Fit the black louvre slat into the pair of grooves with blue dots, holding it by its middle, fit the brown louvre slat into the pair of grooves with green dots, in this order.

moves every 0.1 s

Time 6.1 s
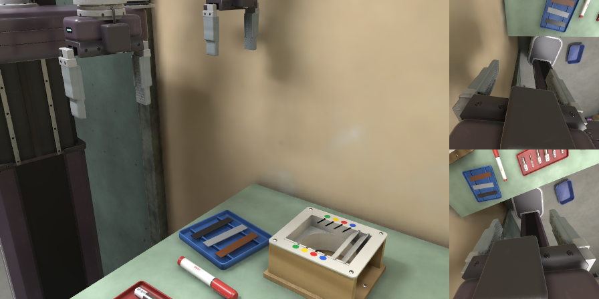C523 R459544397500600500424500435094e421430407 L505535464501600500425500434094e474415473

R499499500 L498499500
L497503497500502500500
L496508493501506500493
L495515488501511500500
L494521482501515499494
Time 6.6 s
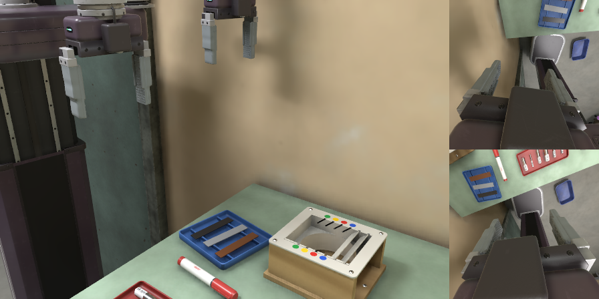C523 R459544397500600500424500435094e421430407 L503540460500600501418501443080e477417470

L492525479502517499500
L491526479502518500493
L492526479501518500500
L492526479501518500493
L492526479501519499500
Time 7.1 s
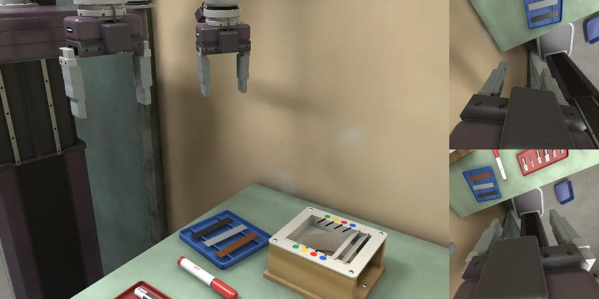C523 R459544396500600500424500435094e421430407 L500554448501600505404503474067e484428457

L492525479501519499493
L491525479502518500500
L492526478502518500494
L493526479501518499500
L493527481501518499493
